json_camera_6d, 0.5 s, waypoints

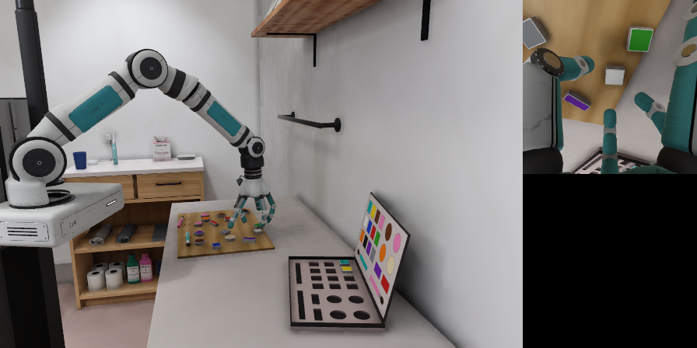R -20 157 1306, 5 98 19, 92 3 -40, 66, tips 0 -41 147, 108 -35 134, 24 33 147, -24 33 147, -112 -36 129. Base. Camera 474, -2 -98 -20
{"arm": {"position": [-0.020, 0.157, 1.306], "rotation": [0.398, -0.198, 0.896, 0.916, 0.032, -0.400], "gripper": 0.066, "thumb": [0.000, -0.041, 0.147], "index": [0.108, -0.035, 0.134], "middle": [0.024, 0.033, 0.147], "ring": [-0.024, 0.033, 0.147], "little": [-0.112, -0.036, 0.129]}, "base": [0.000, 0.000, 0.000]}

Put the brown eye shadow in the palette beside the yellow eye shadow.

{"arm": {"position": [-0.143, 0.128, 1.465], "rotation": [0.555, -0.179, 0.812, 0.831, 0.091, -0.548], "gripper": 0.066, "thumb": [0.000, -0.041, 0.146], "index": [0.112, -0.036, 0.130], "middle": [0.024, 0.033, 0.147], "ring": [-0.024, 0.033, 0.147], "little": [-0.112, -0.037, 0.129]}, "base": [0.000, 0.000, 0.000]}
